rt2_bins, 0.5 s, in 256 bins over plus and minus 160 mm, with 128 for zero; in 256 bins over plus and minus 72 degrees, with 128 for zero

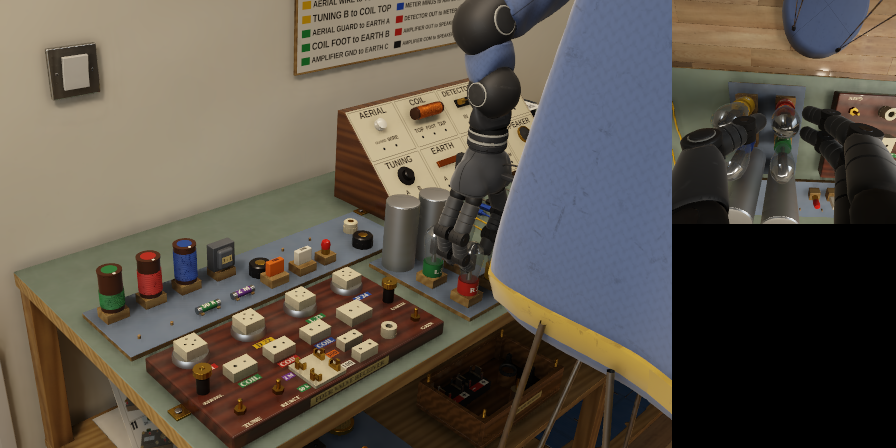R 454 -239 101, 0 0 -100, 0 100 0, 46, tips 0 -35 176, 15 33 178, -15 33 178. Base. Camera -166 665 670, 65 -62 -44, -68 -73 4

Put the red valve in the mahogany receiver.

0 128 128 127 128 128 128 196 128 132 128 128 124 128 128 123 128 128 128 128
